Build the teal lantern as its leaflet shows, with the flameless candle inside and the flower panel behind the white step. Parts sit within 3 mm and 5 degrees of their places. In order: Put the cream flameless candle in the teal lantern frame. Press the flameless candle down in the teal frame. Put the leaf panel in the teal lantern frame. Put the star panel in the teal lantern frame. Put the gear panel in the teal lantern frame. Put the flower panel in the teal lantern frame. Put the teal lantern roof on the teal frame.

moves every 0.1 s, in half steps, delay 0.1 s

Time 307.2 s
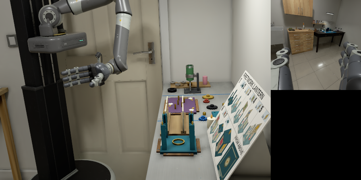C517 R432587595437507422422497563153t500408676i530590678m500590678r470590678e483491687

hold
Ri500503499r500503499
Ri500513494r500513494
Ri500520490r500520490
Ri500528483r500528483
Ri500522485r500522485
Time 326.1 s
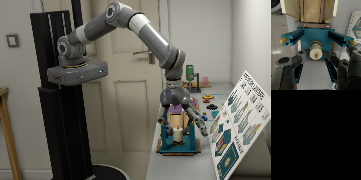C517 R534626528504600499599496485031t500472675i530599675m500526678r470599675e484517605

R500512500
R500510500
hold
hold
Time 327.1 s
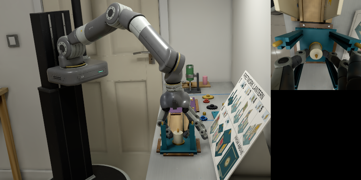C517 R534629528504600499599496485036t500470675i530599675m500529678r470599675e484519605

Rt500492500i500512492m500507500r500507496
Rt500494500i500519488m500506500r500517489
Ri500520487r500519487
Ri500514489r500517487
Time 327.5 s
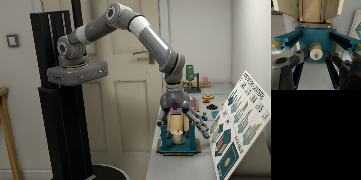C517 R534629528504600499599496485048t500463676i530613667m500535678r470610669e484519605

R500496500i500507494r500512491
R500480500i500505496
R500458500i500503497
R500436500i500505496
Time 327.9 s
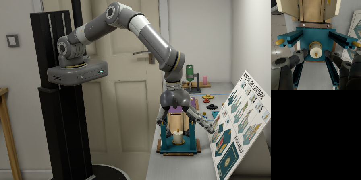C517 R534626528504600499599496485050t500463676i530621660m500536678r470624657e484518605

R500426500
R500426500
R500434500e496480513
R500444500
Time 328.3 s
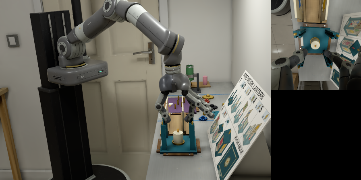C517 R534610527505600499599495484050t500463676i530624657m500536678r470625657e481511607

R500458502
R500476500
hold
hold
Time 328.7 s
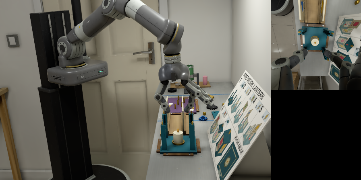C517 R534602528505600499599495485050t500463676i530625657m500536678r470625657e480508609

hold
hold
Rt500492503i500495504m500508502r500495504
Rt500474506i500485512m500525505r500485512
Rt500457503i500476516m500537503r500476516
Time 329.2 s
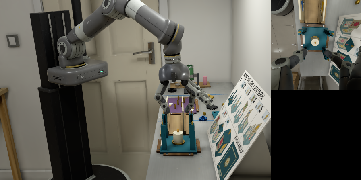C517 R534603528504600499599496485058t500459677i530622659m500540679r470622659e480508609

Rt500453498i500474516m500545498r500474516
Rt500468496i500480511r500480511
Rt500484496i500488505m500518495r500488505
Rt500491496i500494502r500494502
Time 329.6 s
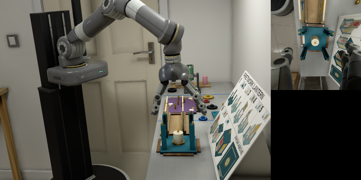C517 R534603528504600499599496484151t500413678i530595677m500587680r470595677e480508609

Rt500494498m500503499
R501498504t500500498i500496500m500497500r500495500
R504498520t500511499i500488500m500487500r500488500
R508496539t500512500i500488500m500488500r500488500
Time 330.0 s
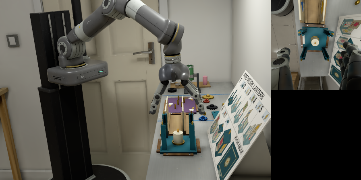C517 R534603528504600499599496484153t500410676i530588678m500588678r470587678e480508609

R510494561500500498500t500510500i500489500m500489500r500489500
R514492579499500496500t500508500i500489500m500489500r500489500
R516492591499500494500t500507500i500489500m500489500r500488500
R515492597t500506499i500489500m500489500r500489500
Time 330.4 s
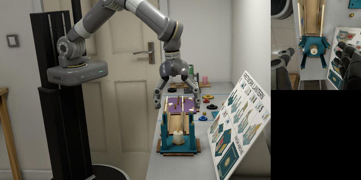C517 R537601543507600499599493485126t500423677i530572678m500571678r470572678e480499618

R516490599499498496500t500507499i500489500m500489500r500489500
R517490596499498496500t500507499i500489500m500489500r500488500
R517492596501500496500t500508500i500488500m500489500r500488500
R517496595501500496500t500509500i500488500m500489500r500488500e487468558
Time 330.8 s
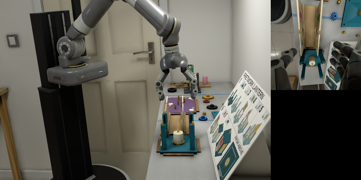C517 R541600565511599498598489485105t500430676i530559678m500558678r470558678e477488632

R518502588501500496500t500510500i500488500m500488500r500488500
R520506580t500511500i500488500m500488500r500488500
R518514560500500500500t500511500i500488500m500488500r500488500
R517520544t500511500i500488500m500488500r500488500
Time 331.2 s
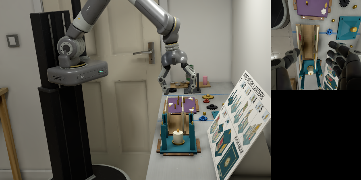C517 R545600584513599498598486485080t500441676i530544678m500544678r470543678e475482644

R514524528t500510500i500488500m500488500r500488500
R510522510t500511500i500488500m500487500r500488500
R507512503t500512500i500487500m500487500r500488500
Rt500512500i500487500m500487500r500487500
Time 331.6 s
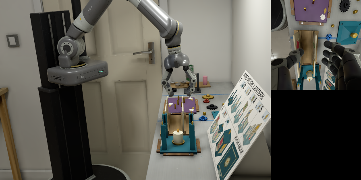C517 R548605588513599498598487485054t500453676i530530678m500530678r470529678e477483646

Rt500512500i500494500m500494500r500494500
Rt500512500i500494500m500494500r500494500
Rt500513500
Rt500513500
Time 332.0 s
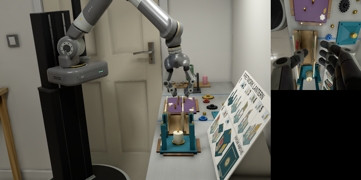C517 R548605588513599498598487485028t500468676i530520678m500519679r470519678e477483646

Rt500506500
Rt500505498i500496499m500496499r500496499
Rt500504500i500499500m500499500r500500499
Rt500505499i500498499m500498499r500498499
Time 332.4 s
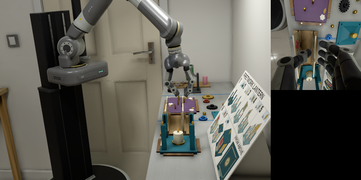C517 R548605588513599498598487485018t500476675i530517678m500517678r470517678e477483646

R500504500t500509497i500496498m500496498r500496498
R500518500t500501500i500501500m500501500r500501501
R498534498t500503499i500499500m500499500r500499500
R498538498500500498500t500498502i500503501m500503501r500503501
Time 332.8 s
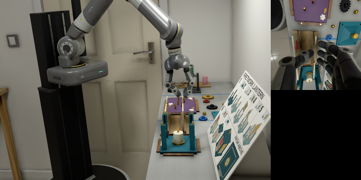C517 R548609588513599498598487485012t500481674i530516677m500516677r470516678e479485645

R500534500t500501502i500497501m500497501r500497501
R500524500t500502501m500496500r500496500
R500518500t500504500i500495500m500495500
Rt500505500i500494500m500495500r500495500
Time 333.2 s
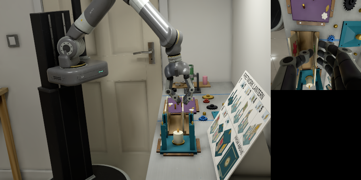C517 R548615588514599498598486485008t500482676i530514678m500513678r470513678e480487644

Rt500505500i500494500m500495500r500495500
Rt500505500i500495500m500495500
Rt500504498i500498499m500498499r500499499
Rt500512494i500494497m500494497r500495497
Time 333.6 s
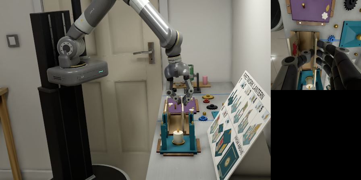C517 R548615588514599498598486485002t500485677i530509679m500510679r470510678e480487643

Rt500520490i500490495m500490495r500490495
R500496500t500522489i500489495m500489495r500489495
R500490500i500488495m500488495r500489496
R500484500
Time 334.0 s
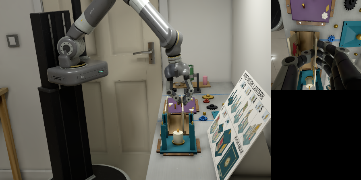C517 R548614588514599498598486485000t500487675i530509678m500509678r470509677e480486644

R498480500
R500470500r500489495
R500464500
R500468500
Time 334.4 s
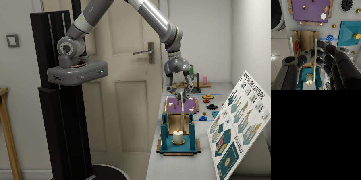C517 R548609588514599498598486485000t500487675i530509678m500509678r470509678e478485644

R500480500
R500490500
hold
hold
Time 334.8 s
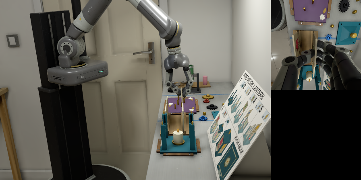C517 R548605588514599498598486485000t500486675i530509678m500509678r470509678e476483645

hold
R500478500e498496511
R500454500
R500428500
R499416494
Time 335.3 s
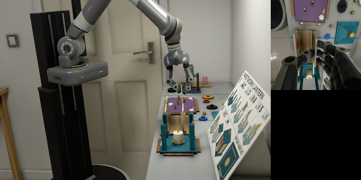C517 R548600589514599498598486485000t500486675i530509678m500509678r470509678e475481647

R500418469498500502500
R500430441
R501456414498500502500
R500478400496500501500
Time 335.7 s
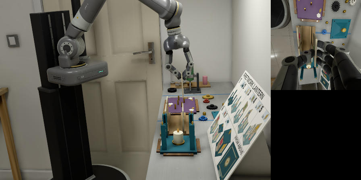C517 R548581579513599497598486485000t500487675i530509678m500509678r470509678e471479644

R499492394496500501500
R499496394496500501500
R499500394496500499500
R500500396496500499500
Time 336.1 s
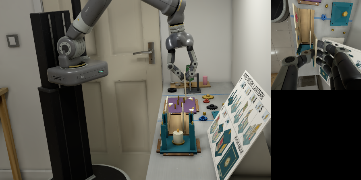C517 R548579559512599494598487486000t500486675i530509678m500509678r470509678e475486634

R499502402494500499500
R500506410
R500510427
R498516441
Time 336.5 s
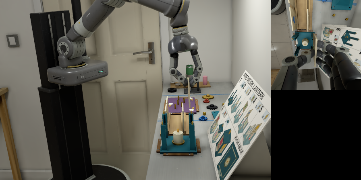C517 R547580535512599491598487486000t500487675i530509678m500509678r470509678e479499617

R500518461
R502518479e510522490
R500512492e508510500
R500504500498502500500e501500504
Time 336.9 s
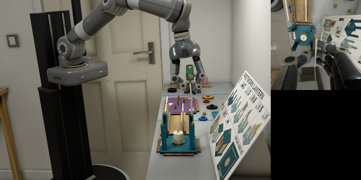C517 R547584527512599491598487486000t500486675i530509678m500509678r470509678e481505613

Re498496502
R500498500
R500500500
R500510500500500502500
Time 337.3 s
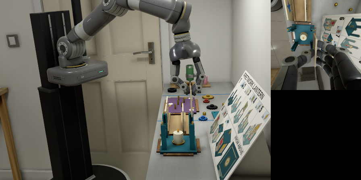C517 R547584527512599491598487485000t500487675i530509678m500509678r470509678e481505613

R500516500
R500518500500500502500
R500514500
R500512500
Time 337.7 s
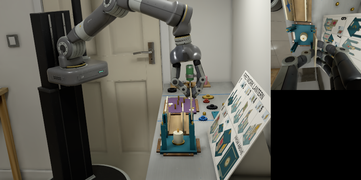C517 R547587528511599491598488485000t500487675i530509678m500509678r470509678e482506613

R500510500
R500508502
R498506502
R498506498504500499500
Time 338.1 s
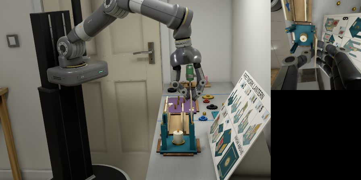C517 R547590528511599491598488485000t500487675i530509678m500509678r470509678e482507613

R498506492510500498500
R498510490510500498500
R498512492508500498500
R499508496
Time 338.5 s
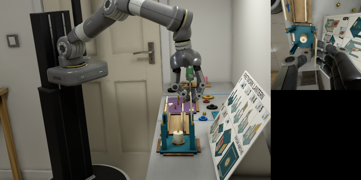C517 R547592526512599496598488485000t500486675i530509678m500509678r470509677e481510609

hold
hold
hold
R500498500
R500502500
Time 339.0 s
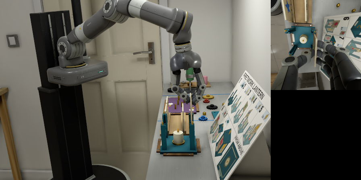C517 R547593526512599498598488485000t500486675i530509678m500509678r470509677e481512607

R500514500
R500528500
R500546500
R500560500
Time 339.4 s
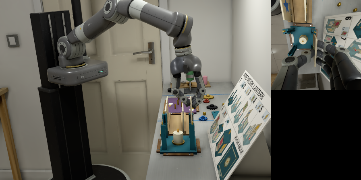C517 R547599526512599498598488485000t500486675i530509678m500509678r470509677e482513607

R500564500
R500560500
R500548500
R500536500
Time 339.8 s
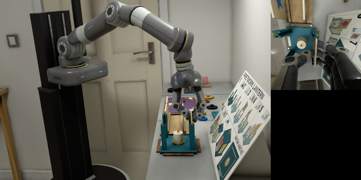C517 R547612526512599498598488485000t500487675i530509678m500509678r470509677e483518605

R500522500
R500514500t500516493i500491496m500491496r500492497
R500506500t500505498i500497499m500497499r500497499
Rt500499500i500501500m500501500r500501500
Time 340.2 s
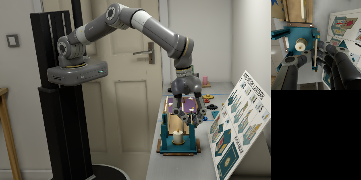C517 R547615526512599498598488485000t500486675i530509678m500509678r470509678e484519605

R500504500500500502500t500498500i500502500m500502500r500502500
Rt500497500i500503500m500503500r500503500
Rt500496500i500504500m500504500r500504500
Rt500493500i500508500m500507500r500507500
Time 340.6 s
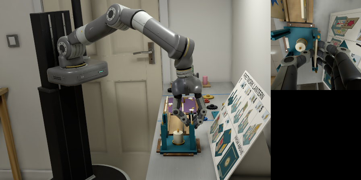C517 R547616526511599498598489485006t500483676i530512678m500512678r470513678e484520605

Rt500496500
Rt500498500
hold
Rm500501500
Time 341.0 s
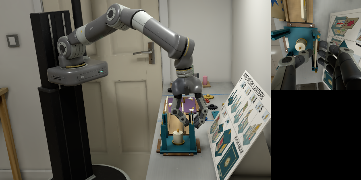C517 R547615526511599498598489485016t500479676i530519678m500518678r470518678e484520605

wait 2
R498478500
R498456502500502498500
R497454505499514496500
R495466507501526496500e501472524
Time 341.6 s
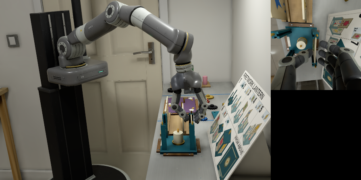C517 R547608526513599497597487480016t500479676i530519678m500518678r470518678e483515607

R496476509503534493500
R494480511503538493500
R490484512500540492500
R493486514500540492500
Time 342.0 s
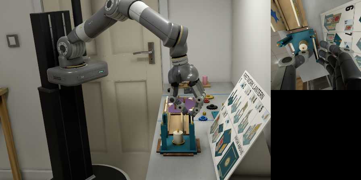C517 R546604528516599495589483457017t500479676i530519678m500518678r470518678e483510611

R493488516500540492500
R493490516500540490500
R491490516500538490500
R491490516500538490500
